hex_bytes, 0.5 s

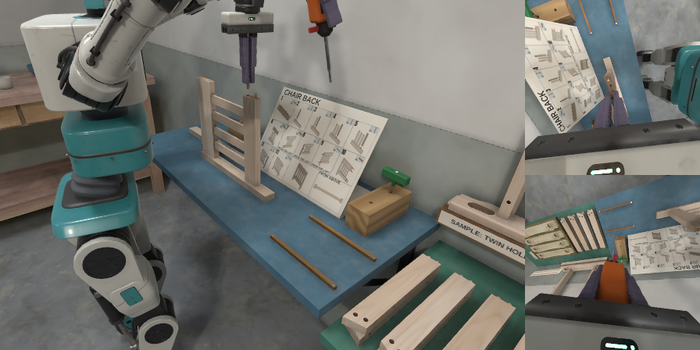R 119 44 667, 43 90 3, -26 8 96, 42. L -38 214 933, -1 100 0, -89 -1 -47, 6. Base. Camera 563, 0 49 87, 100 -1 0

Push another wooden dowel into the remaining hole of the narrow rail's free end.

800800800800800800C057F880E8DA800800800FFF800800800
